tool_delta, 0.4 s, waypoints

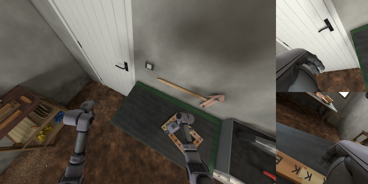R 289 901 70, 0 100 0, -85 0 -52, 52, tips 14 12 124, 23 79 126, 5 80 126, -12 42 57, -28 40 52. L -330 696 206, 0 100 0, 0 0 -100, 66, tips 15 -7 124, 24 -87 125, 5 -87 126, -11 -40 66, -27 -38 59. Base. Head 0 63. Camera 1846, 0 89 45, 100 0 0

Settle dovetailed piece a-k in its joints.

R477475444500500558514t501494500i501508500m500508500r500498509l500498507 L500500500500500500501t500500500i500500500m500500500r500500500l500500500 B500500500
